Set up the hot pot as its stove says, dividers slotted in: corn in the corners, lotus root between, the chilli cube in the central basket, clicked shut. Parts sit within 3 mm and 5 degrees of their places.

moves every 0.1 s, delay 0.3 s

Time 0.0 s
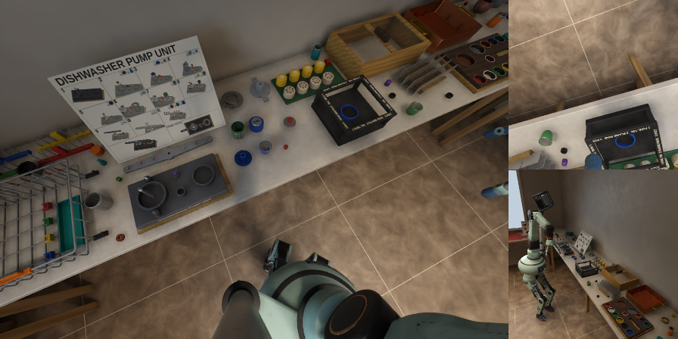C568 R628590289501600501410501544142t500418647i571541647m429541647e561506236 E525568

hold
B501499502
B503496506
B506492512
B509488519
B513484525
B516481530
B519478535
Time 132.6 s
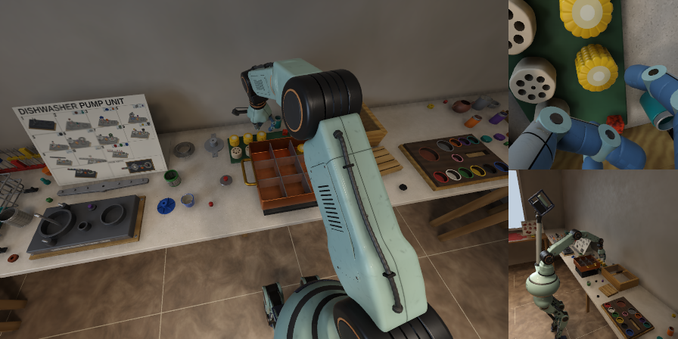C555 R508647411510598518549479585053t500528602i532518650m467519651e527553323 E490555

R497519501
R497522501
R498520500
R499516499t500500501
R500512500
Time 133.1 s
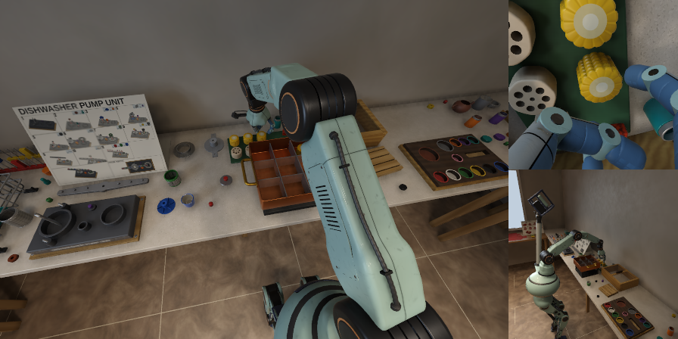C555 R507652411510598518549479585053t500528602i532518650m467519651e526555324 E490555

R500506500
Rt500500499
hold
hold
Rt500500501i497498499m502500499
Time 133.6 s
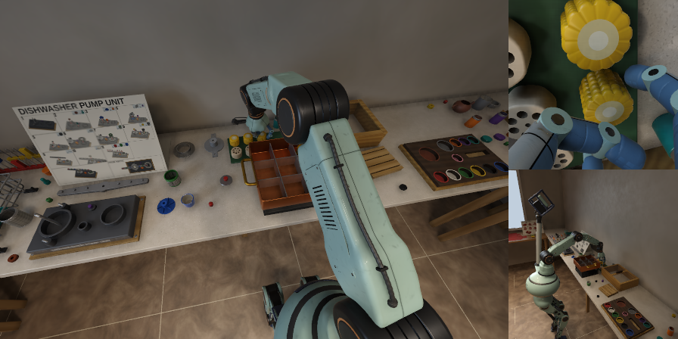C555 R507658411510598518549479585053t500528603i532518650m467519651e525559326 E490555

Rt500500501i497498500m504498500
hold
Ri497499501
Rt500500499i497499500m504498500
Ri496498500m504498500
Ri496498500m504498500
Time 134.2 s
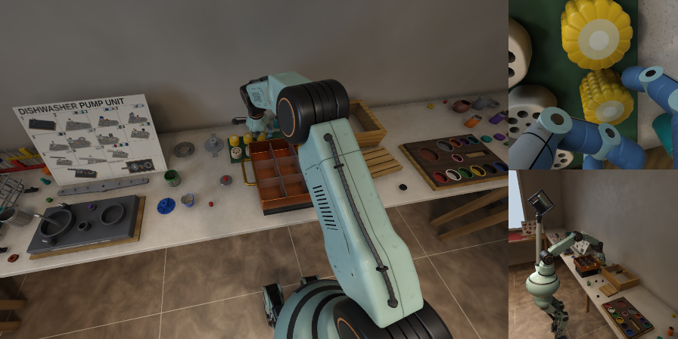C555 R507658411510598518549479585050t500528603i530517650m469517650e525558326 E490555

Rt500500501i496498500m504498500
Ri496498500m505498500
Ri495498499m505498499
hold
R500501500t500500499
Ri495499499m504499499
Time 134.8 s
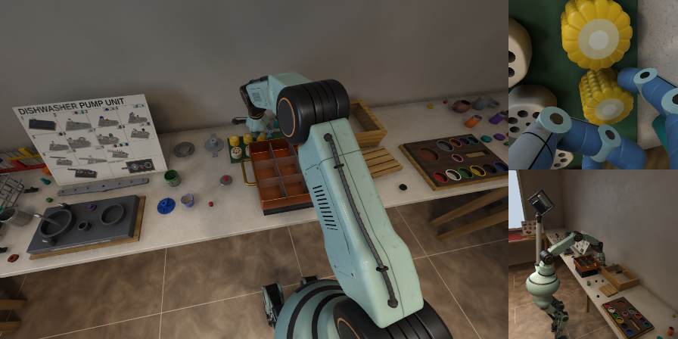C555 R507658411510598518549479585045t500529603i527515651m472515651e525558326 E490555

hold
R500495500
R500486500
R500474500
R500464500499501500500
R500457496499504500500
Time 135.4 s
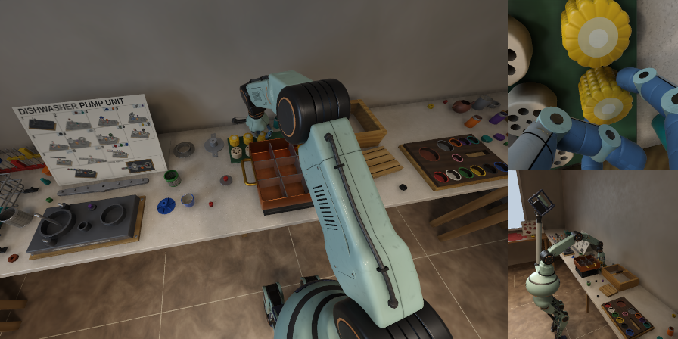C555 R507656411510598518549479585044t500529602i527515651m472515651e525558325 E490555

R499455489500508500500
R499456481500515500500
R499459475500524500500
R498466473500530499500
R498472475499532499500
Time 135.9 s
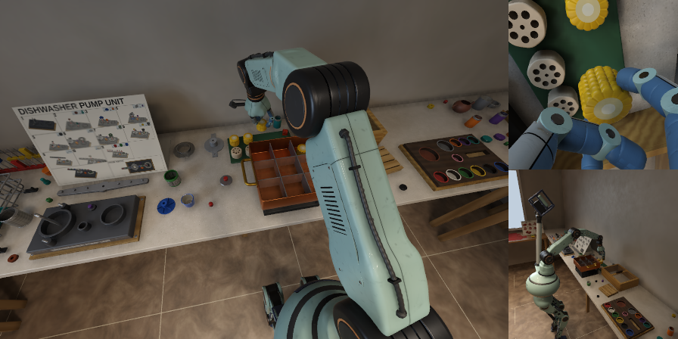C555 R506635408512598517556479580044t500529602i527515651m472515651e526548320 E490555

R498479477499533499500
R498484478500534500500
R498488478500534500500
R499492478499533499500
R499495478499533499500
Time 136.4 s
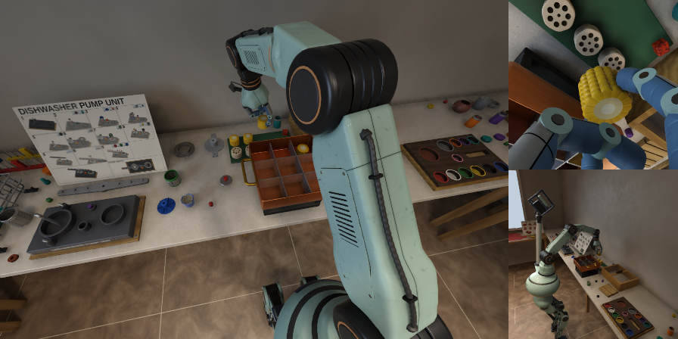C555 R506619394519598508591479536044t500528602i527515651m472515651e526538311 E490555

R499499478500533500500
R499501476500532500500
R499503474500531500500
R499505475500525499500
R499505479500518499500
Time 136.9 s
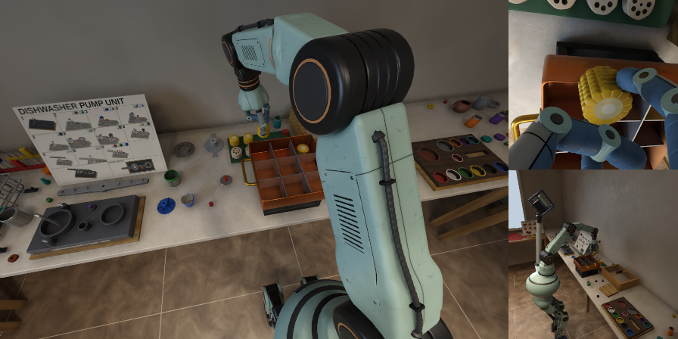C555 R505617381520598495595480476044t500529602i527515651m472515651e526534308 E490555

R499503486499511500500
R500501494
hold
hold
hold
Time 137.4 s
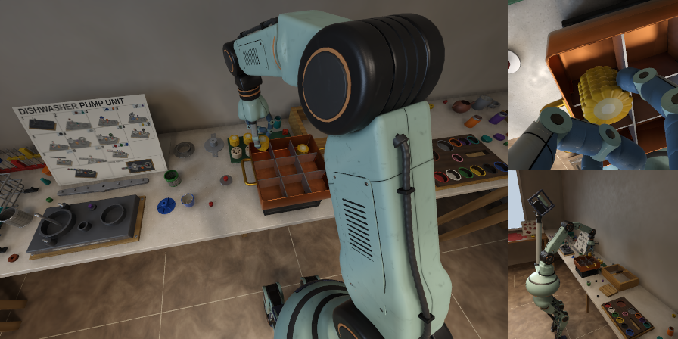C555 R504618370517598488580479444044t500529602i527515651m472515651e528529303 E490555

R500508499i497499499m503500499
R500516499t500499500
R499521499
R499524500i497500500m503499500
R500524500t500501501
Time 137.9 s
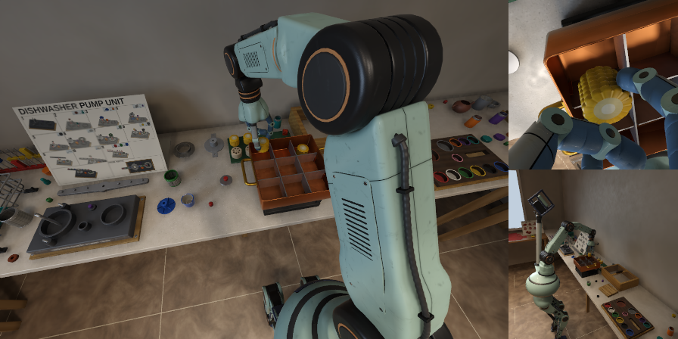C555 R504621370517598488580479444045t500529602i527514651m472515651e528529303 E490555

R501522500t500501500i498501500m502499500
R500516500
R500511500
R500505500501500500500
R500501500
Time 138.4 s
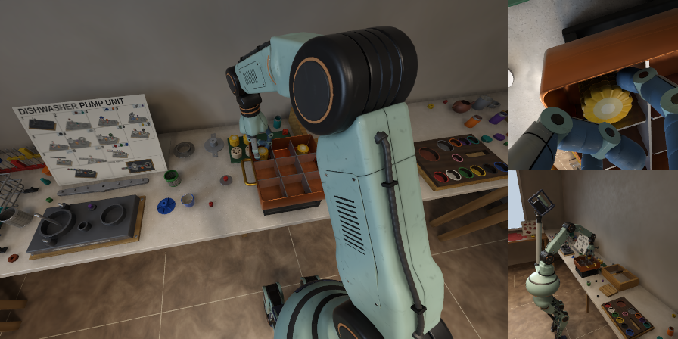C555 R504633370517598488580479445045t500528602i527515651m472514651e526533307 E490555

hold
hold
Rt500500501i502501500m498501500
hold
Rt500499500
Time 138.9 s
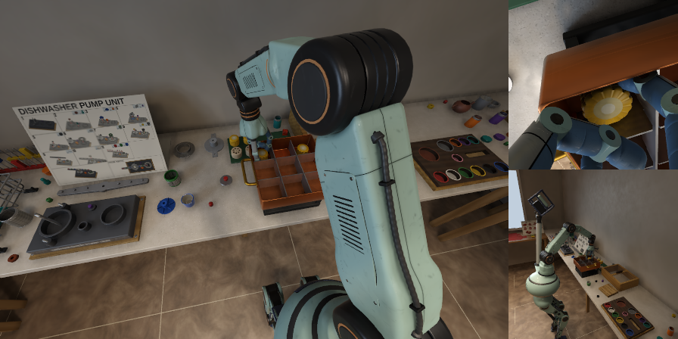C555 R504635370517598489580479444045t500529602i527515651m472514651e526534307 E490555

Rt500499500i502501500m498501500
R500501500i502502500
Rt500500499m498501500
Rt500501500m498501500
hold
Ri502501500m498501500
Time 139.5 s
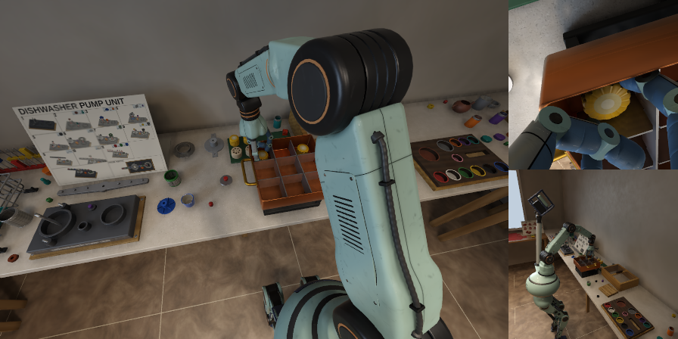C555 R504635370517598489580479444047t500528602i529516651m470515651e526534307 E490555

Rt500499500i503500500
hold
hold
Ri501501500m500502500
Rt500501500i500501500m500501500
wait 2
Ri501500500
Rt500499500
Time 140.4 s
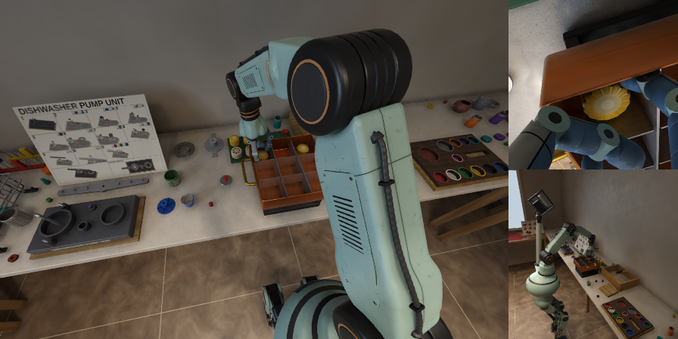C555 R504635370517598488580479444047t500528602i529516651m470516651e526534307 E490555

Rm499500500
hold
Rt500501500i501501500
Rt500501500
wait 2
Rt500499500m499500500
hold
R500499500
R500491500
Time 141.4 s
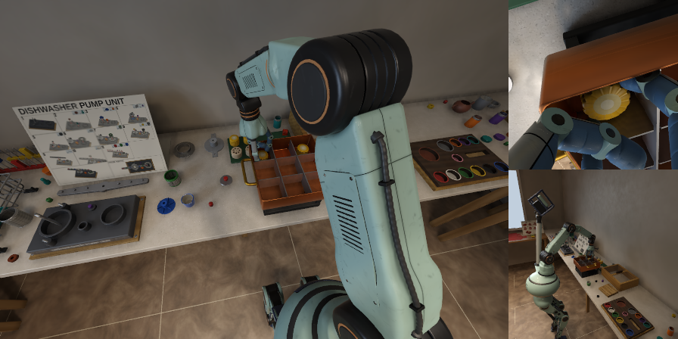C555 R504635370517598488580479444047t500528602i529516650m470515651e526534307 E490555

R500481500t500501500m500501500
R499471502500499500500
R498466507500495500500t500500499
R494473517500485500500
R491485526499474500500
R490496529499468500500t500500501
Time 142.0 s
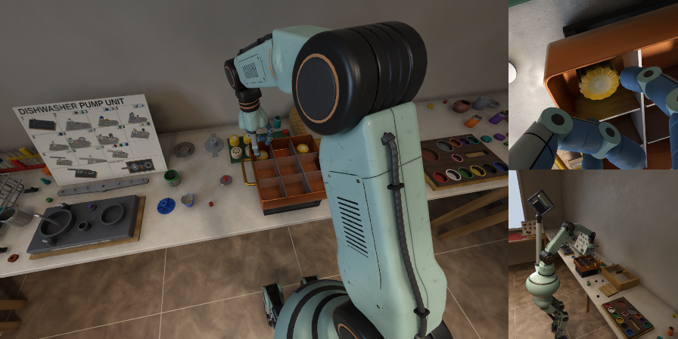C555 R504626371517598489581479446049t500529602i529516650m470516651e526531305 E490555

R491502526500467500500
R492504522501467501500
R492505520500467501500
R493506520500466500500t500500499
R493508521501467500500
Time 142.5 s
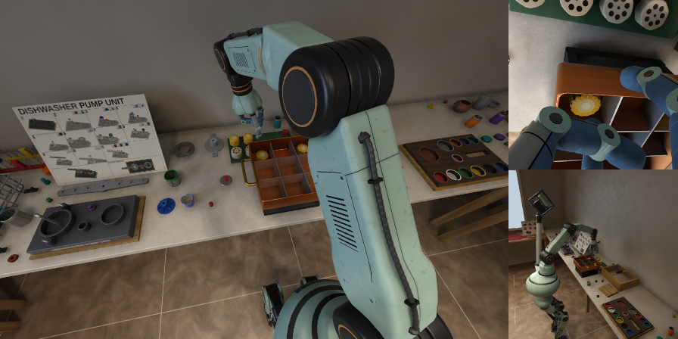C555 R500620384521598498598479493048t500528602i530516650m470516651e523536309 E490555

R493511520500467501500
R493515521500466501500t500500501
R493522524500467501500
R492530525500469500500
R493536522501476500500
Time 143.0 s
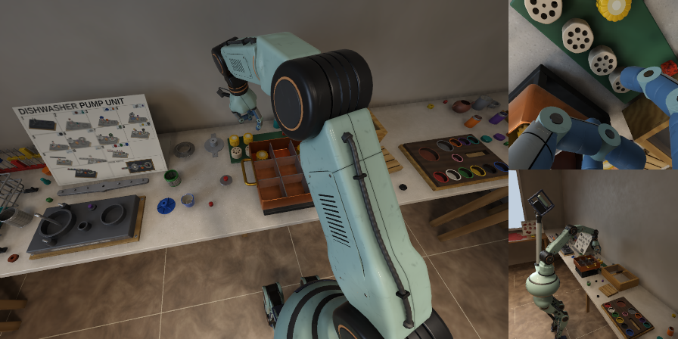C555 R496625396517598511583480553048t500528601i530516650m470516651e521541313 E490555

R495538517501484501500t500500499
R496531511500490501500
R497521507500495500500
R499511504501498500500t500500501
R500503501t500500501
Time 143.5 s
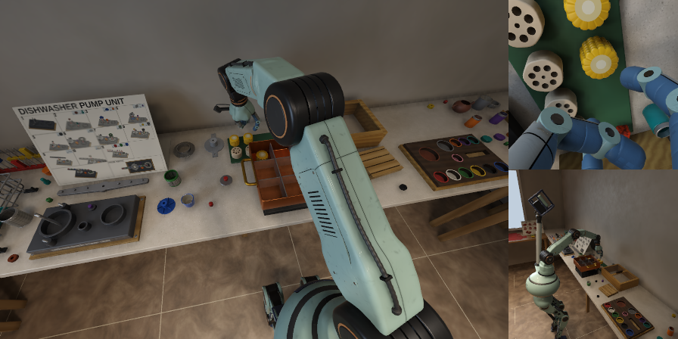C555 R492642407511598517551480583048t500528602i530516650m470516651e519553320 E490555

hold
hold
Rt500500499i502502499
Ri506504501
Ri506504501
Rt500500501i506504501
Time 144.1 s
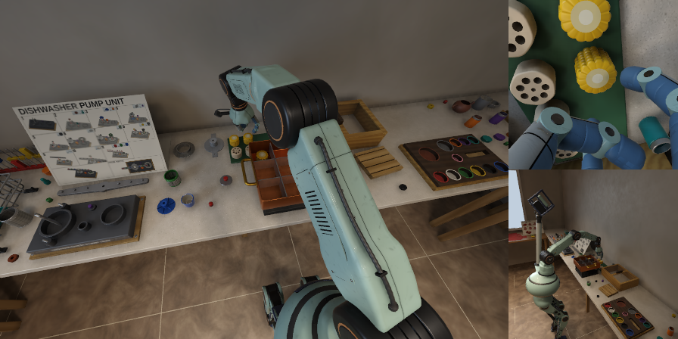C555 R492646409510598518549479585048t500528603i530516650m470516651e519557322 E490555

Rt500500501i506504501
Ri506504500
Ri506504500
Rt500500499i506504500
Ri507503500
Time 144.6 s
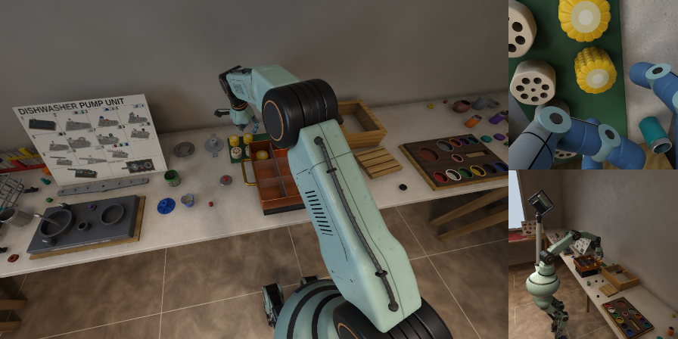C555 R492646409510598518549479585054t500528603i537521651m470516651e519557322 E490555

Ri507503500
Ri507503499
Rt500500501i506504499
R501499499i506504499
R506492496499504500500i506504499
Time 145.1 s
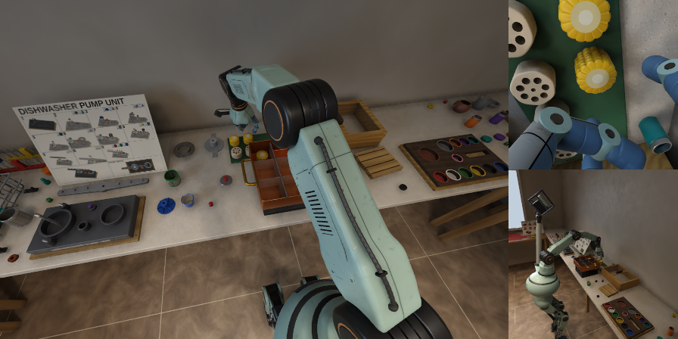C555 R492646409510598518549479585061t500528602i546526652m470516651e519557322 E490555

R512483491498510500500t500500499i506504499
R518473486496519500500i506504499
R522467484494527500500i506504498
R523468484493532501500t500500501i506503498
R523473485493534502500t500500501i506503499
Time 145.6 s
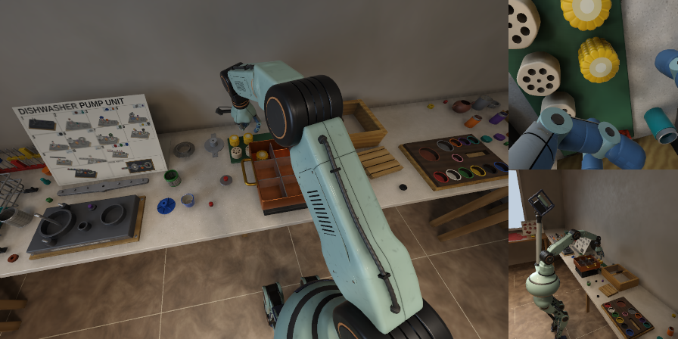C555 R494643407511598516555480581068t500528602i555532650m470516651e520553321 E490555

R521478485493534503500i504502499
R520481486493534504500
R520485487494534504500t500500499i503502499
R520487487494534505500i502501500
R520488486495534506500
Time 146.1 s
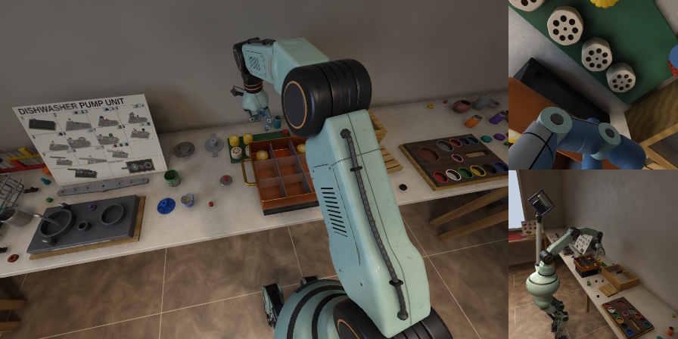C555 R506627397511599498591491539075t500528603i564537648m470516651e527546319 E490555

R520489485496533506500t500500501i502501500
R521491484497534506500t500500501i502501500
R522492484498534507500i503501499
R524493483499532507500i503502499
R525495482500529506500t500500499i503502499
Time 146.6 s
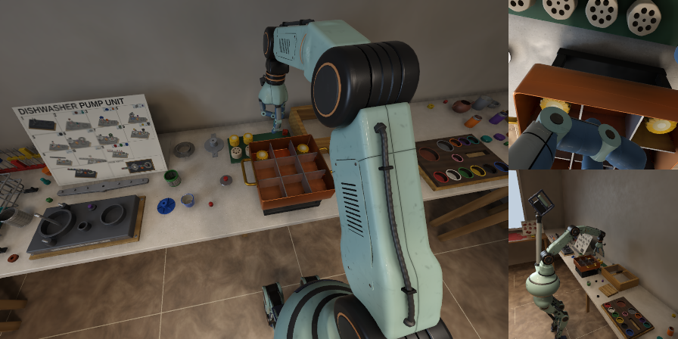C555 R516620389494599486597502477077t500528602i566538648m470516651e537539315 E490555

R521497484500522504500
R516498487500515503500
R508499493t500500501
R503500498500501500500t500500501
R500500500
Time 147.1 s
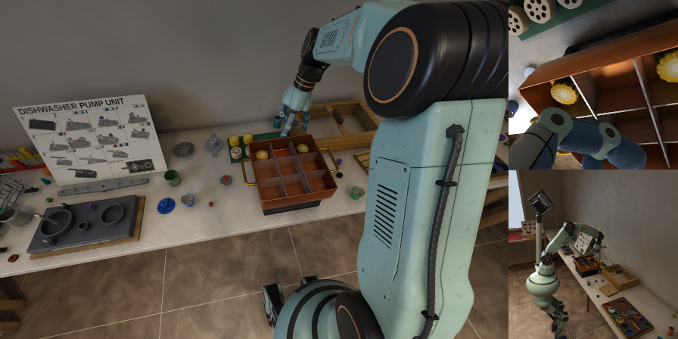C555 R528617380476597493569512429080t500528602i571541647m470516651e546526304 E490555

Rt500499499
R499500500
R493504499
R486509497t500500499
R482511496t500501500
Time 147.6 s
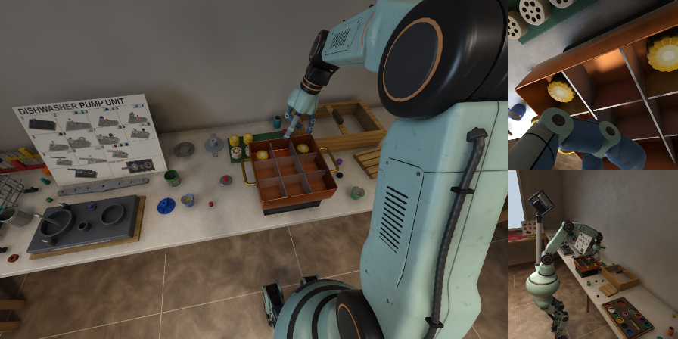C555 R530617378474597495565513425081t500528602i571541647m470516651e548524301 E490555

R483512496t500501501
R488516498t500500501
R494519499t500499499
R497519499t500499500
R499517500t500499499
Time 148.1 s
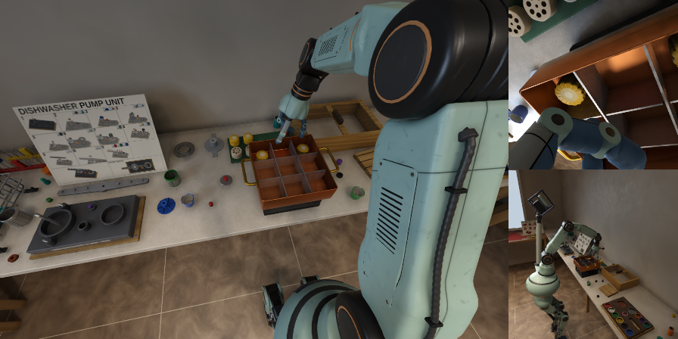C555 R523621377475597495565513425081t500528602i571541647m470516651e545525302 E490555

R500514500t500500499
R500513500t500500498
R500512499t500500499
R500513499t500500501
R500513500t500501502
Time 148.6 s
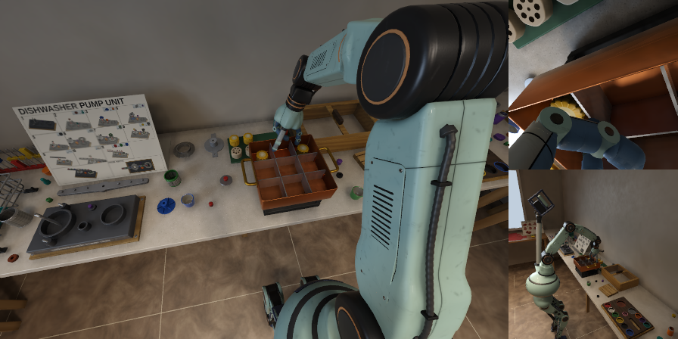C555 R522630377474597495565513425080t500527601i571541647m469516651e544527305 E490555

R500512499t500501502
Rm502504502
hold
Rt500500499m501503502
hold
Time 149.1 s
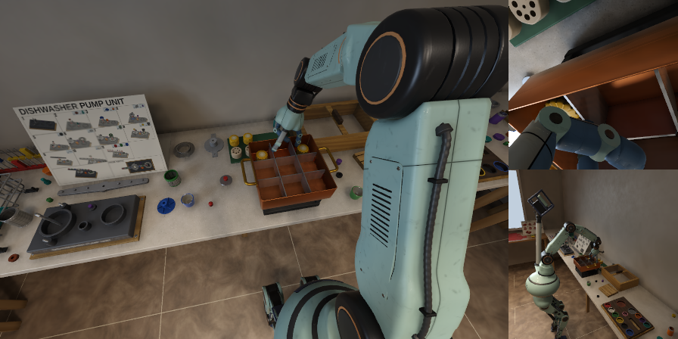C555 R522631376473596493565513425081t500528602i571541647m467511648e545528307 E490555

hold
R498507501
R497502502t500500501
R497492502m501502501
R498482501t500500501
R500473500
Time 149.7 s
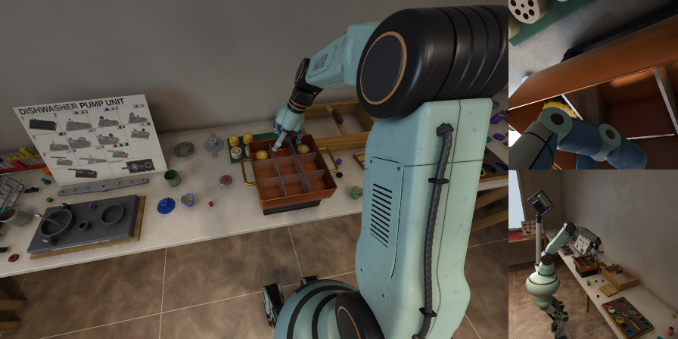C555 R522632376473596493565513425081t500528601i571541647m467510648e545528306 E490555

R501471500501500499500
R500476500t500500499
R499482500
R500491500t500500501
Rt500500501
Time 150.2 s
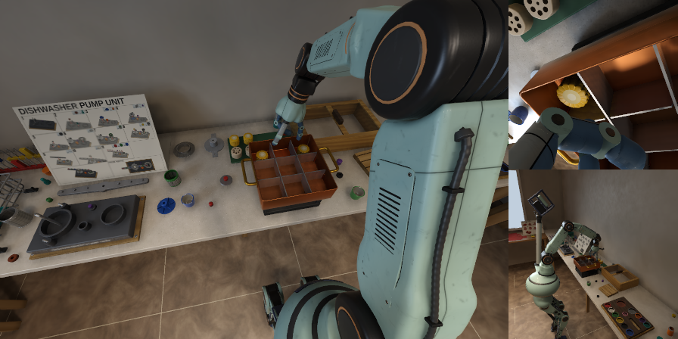C555 R522621376475597495565513425080t500529602i571541647m468512649e545524302 E490555

hold
R500500500
R499500501500499500500t500500499
R493500507500493498500
R486502514499485497500
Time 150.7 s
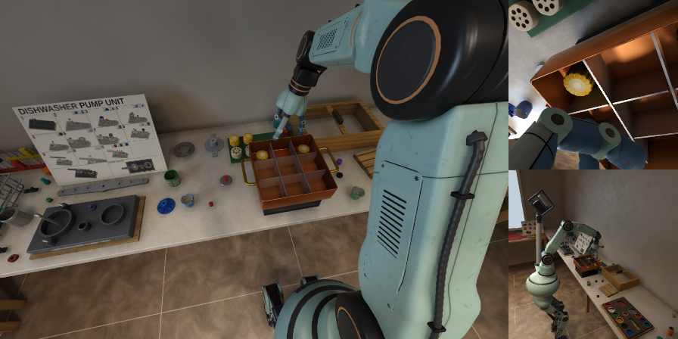C555 R522616376475597495565513425080t500528602i571541647m468512649e545523300 E490555

R481503519499477495500
R480504521500470494500t500500501
R481505520501467494500
R483507517502466493500
R483508516503466493500t500500499
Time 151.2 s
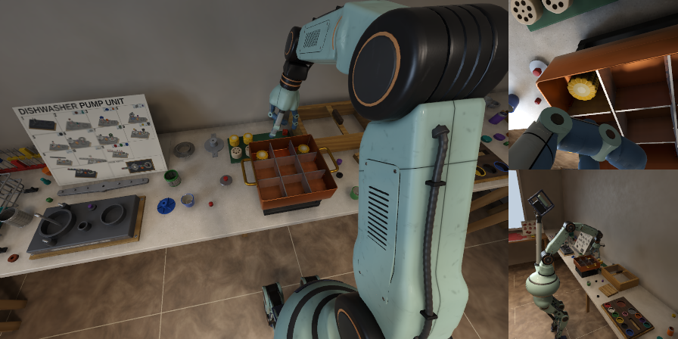C555 R517617381481598489580509440081t500529601i571541647m468512649e541529307 E490555

R483509515504466494500
R484510515504466495500
R485512514505466495500
R485514514506466496500t500500501
R484517515507466496500
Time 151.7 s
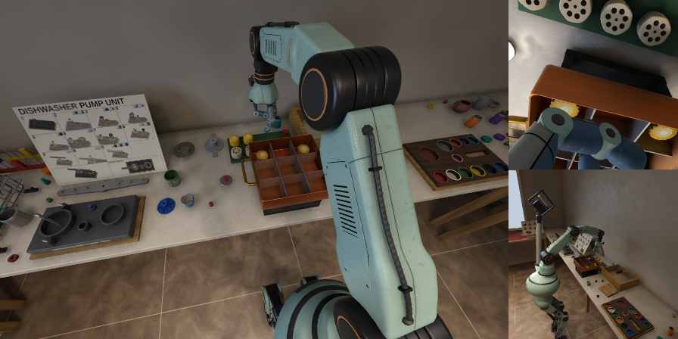C555 R508621391503599488600497501081t500529602i571541647m468512649e531542317 E490555

R483522516507466497500
R482528517507466498500
R482533517507470499500t500500499
R484536516506476500500
R488531513504484501500
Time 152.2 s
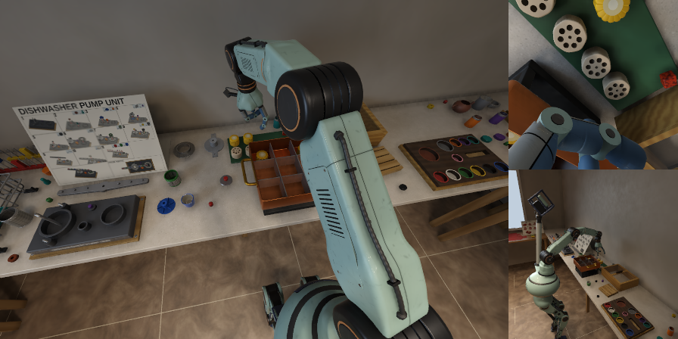C555 R500629400514599504579486560081t500529602i571541647m468512649e523548319 E490555

R492522509502491501500t500500501
R496511504
R499503501501499500500
hold
Rt500500499
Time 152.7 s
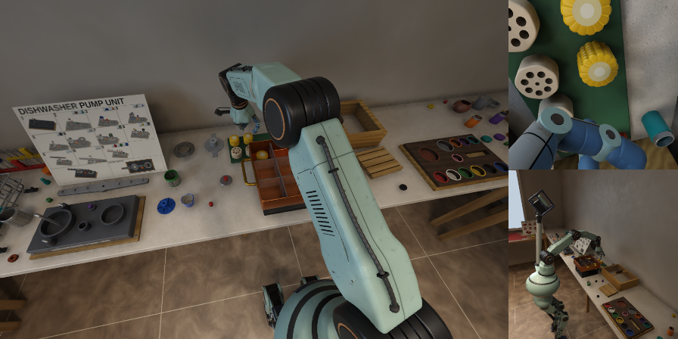C555 R492645408511598518550479584081t500529602i571541647m468512649e519556322 E490555

Ri502501498m500506499
Ri495497502
Ri494496502
Rt500500501m499502499
Ri494496502
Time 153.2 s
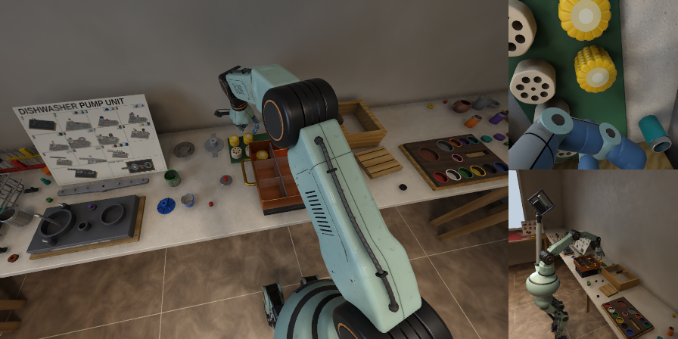C555 R492646408511598519549479585081t500529602i571541646m468513649e519556322 E490555

Ri494496502m500500499
Rt500499499i494497502m501500499
Rt500499499i493497501
Ri493497502
Ri494496502
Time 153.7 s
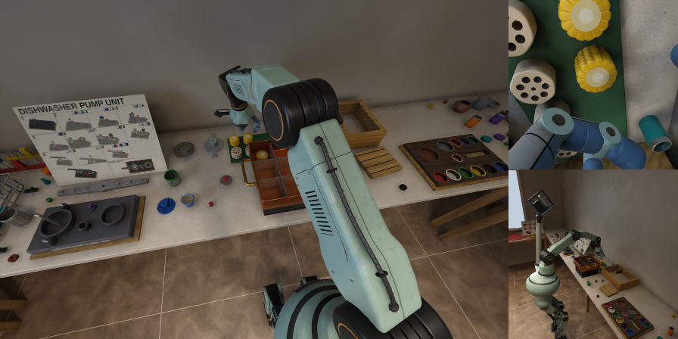C555 R492646408511598519549479585076t500529602i563536649m468518647e519556322 E490555

Ri494496501
Rt500501501i494496501
Ri493496501
R500502500i494496501
R499510500i495497500
